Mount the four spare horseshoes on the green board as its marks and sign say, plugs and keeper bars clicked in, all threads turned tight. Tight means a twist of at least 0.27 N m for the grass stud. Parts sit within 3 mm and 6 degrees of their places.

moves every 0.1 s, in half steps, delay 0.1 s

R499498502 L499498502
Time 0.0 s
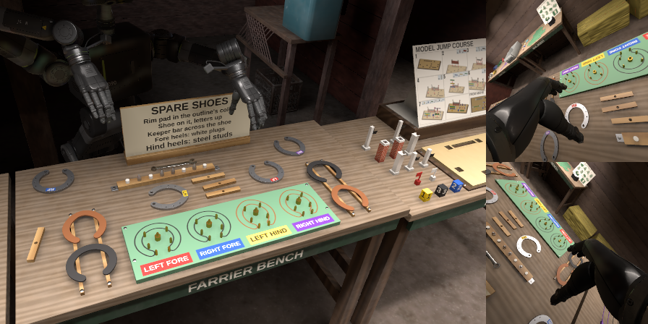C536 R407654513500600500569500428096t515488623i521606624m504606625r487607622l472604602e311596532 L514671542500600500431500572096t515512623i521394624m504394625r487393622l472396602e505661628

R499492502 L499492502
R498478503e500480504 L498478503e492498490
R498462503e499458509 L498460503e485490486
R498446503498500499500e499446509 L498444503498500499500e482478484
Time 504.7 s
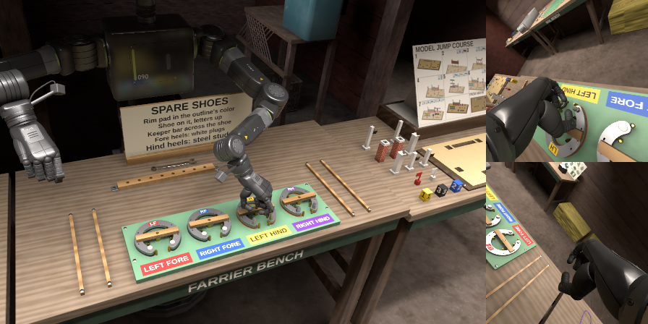C536 R401657433501600500570500429010t517529606i517565608m507543574r490540566l478539559e328631500 L526713474500600499406500535009t518470606i518435608m506457574r490459566l479461559e537659556

L546478523502450500500e494488488
L550496524500442500500e489496487
L546516523500444500500e484506488
L538532521500454500500
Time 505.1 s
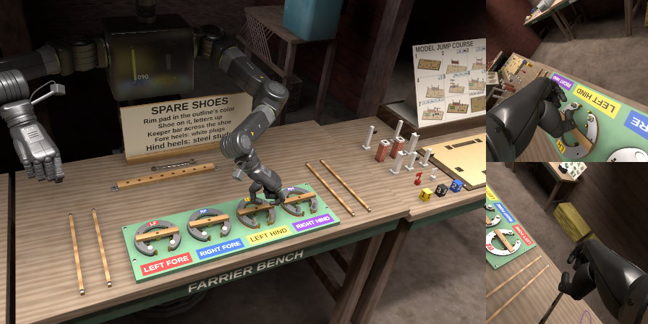C536 R401657433501600500570500429010t517529606i517565608m507543574r490540566l478539559e328631500 L535708478500600500400500504009t518470606i518435608m506457574r490459566l479461559e536657554

L525540514500468500500
L513536507500480500500
L503522503500490500500
L501506502
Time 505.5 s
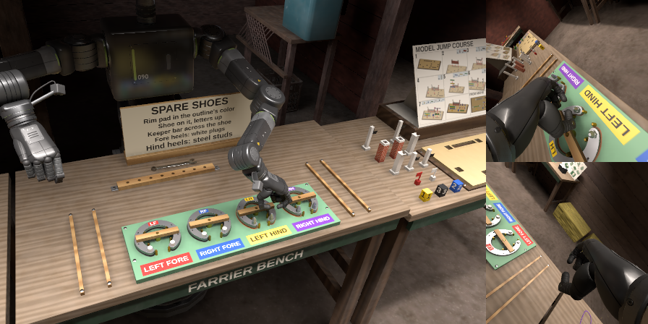C536 R401657433501600500570500429010t517529606i517565608m507543574r490540566l478539559e328631500 L540715481500600500402500479009t518470606i518435608m506457574r490459566l479461559e533661553

hold
hold
L500508500500506500500
L499518498500512498500
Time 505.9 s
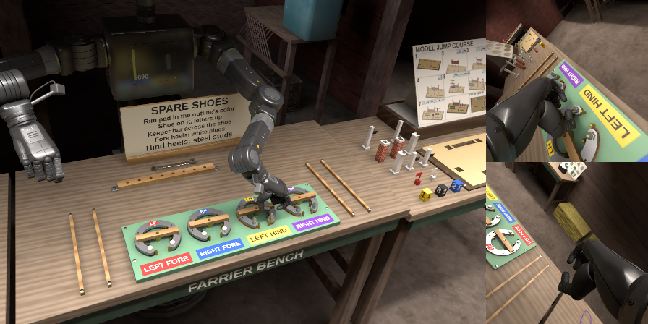C536 R401657433501600500570500428010t517529606i517565608m507543574r490540566l478539559e328631500 L540717481500600500403500478009t518470606i518435608m506457574r490459566l479461559e532661552

L498526500500510498500
L500526502
L500522502
L501516502
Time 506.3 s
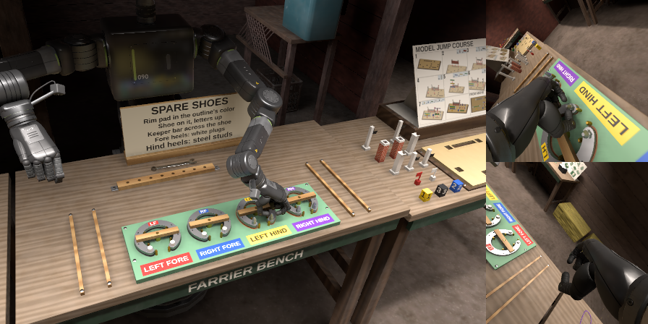C536 R401657433501600500570500429010t517529606i517565608m507543574r490540566l478539559e328631500 L540722480501600500401501483009t518470606i518435608m506457574r490459566l479461559e531663553

L501508502
hold
hold
L501500504500500502500t500498500i500503500
Lt500496500i501505500
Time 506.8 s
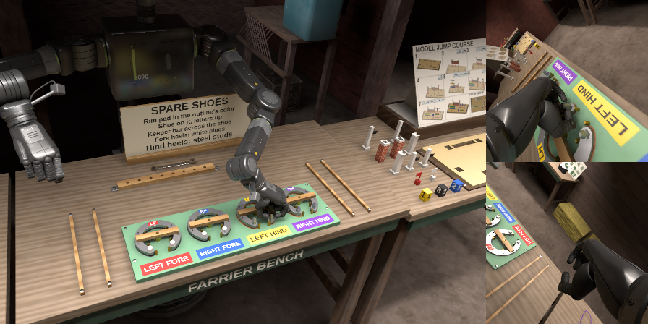C536 R401657433501600500570500429010t517529606i517565608m507543574r490540566l478539559e328631500 L540724480501600500401501483009t518470606i518436608m506457574r490459566l479461559e531664553

Li501505500
Lt500498500i501505500
Lt500502500i500505500
Lt500498499i500504498
